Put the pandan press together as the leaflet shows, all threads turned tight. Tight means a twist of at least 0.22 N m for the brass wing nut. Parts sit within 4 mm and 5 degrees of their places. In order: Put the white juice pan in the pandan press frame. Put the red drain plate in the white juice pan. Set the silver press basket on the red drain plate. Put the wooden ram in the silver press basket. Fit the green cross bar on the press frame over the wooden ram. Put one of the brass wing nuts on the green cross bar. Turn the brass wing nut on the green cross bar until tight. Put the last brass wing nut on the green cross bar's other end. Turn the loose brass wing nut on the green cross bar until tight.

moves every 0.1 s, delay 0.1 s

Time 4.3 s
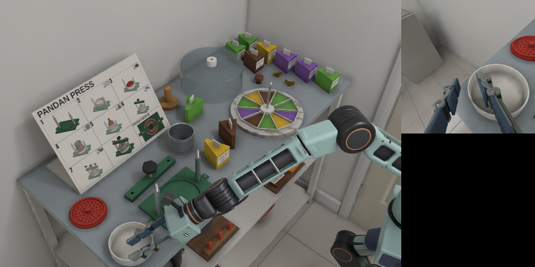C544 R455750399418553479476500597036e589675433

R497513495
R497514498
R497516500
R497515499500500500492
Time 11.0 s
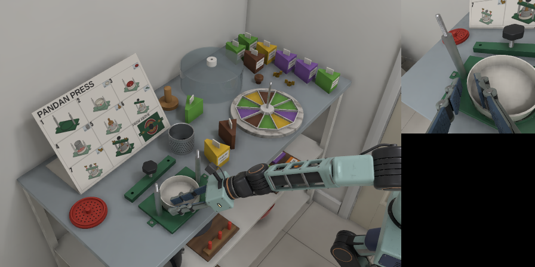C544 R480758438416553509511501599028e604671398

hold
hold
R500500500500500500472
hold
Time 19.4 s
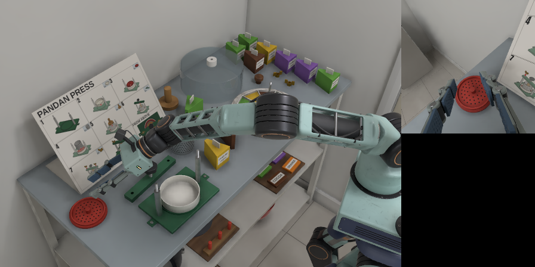C544 R421741443421556475470500595050e540653419

R489527496500492500500e488530516
R494515497
R498505499500499501500
hold
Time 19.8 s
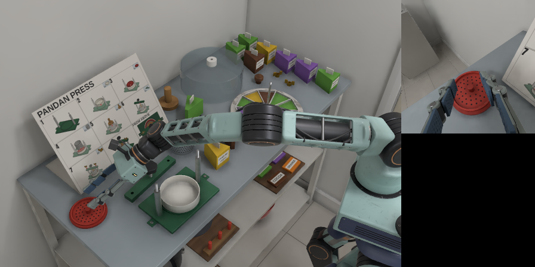C544 R417751443424556467460500592050e535666427

hold
R497510498
R493520496
R492522496
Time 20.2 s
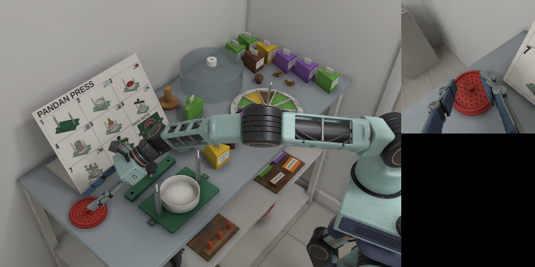C544 R417754442424556467460500592050e534668427

R493517497500500500480
R495511498
R497507499
R499503500
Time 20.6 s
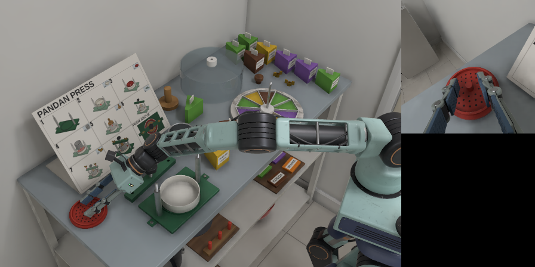C544 R414761441424556467460500592033e533675429

R499501500
hold
R500500500
R500500500500500500478
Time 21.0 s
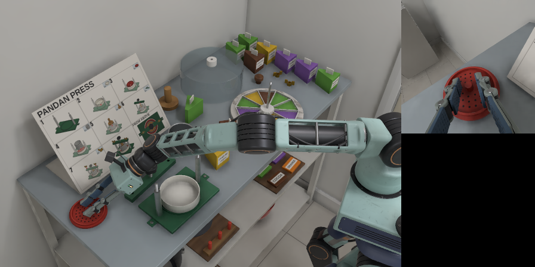C544 R413762441424556467460500592030e533676430

hold
R500500500
hold
hold
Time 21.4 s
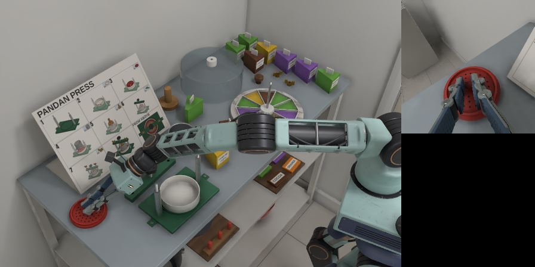C544 R413762440424556467460500592015e532676430

hold
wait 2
R502483499500501500500e503487492
R504465497500502500500e506473486
R511454492501502499500e511460481
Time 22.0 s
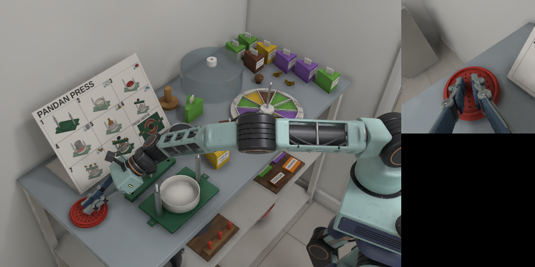C544 R414759441424555467461500592015e533674428

R517452489501503499500e516453478
R520453487500504500500e521453477
R522453486500504500500e524454479
R525454485500503500500e527455481
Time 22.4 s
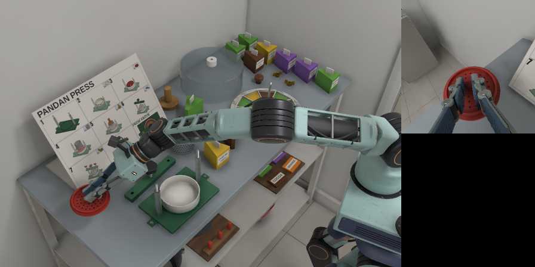C544 R421736436422556472466499594015e543650417

R528456486500503499500e531456483
R534460488500503499500e534457486
R539465492500503500500e537458489
R544471495500503500500e539460493
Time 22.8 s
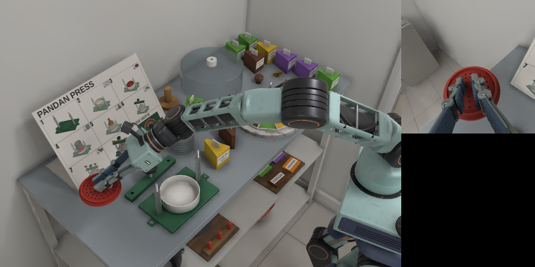C544 R433720431421556476470500596015e554635411

R548478499500503499500e540464497
R551485502500504499500
R553491504500504500500
R554497507500503500500
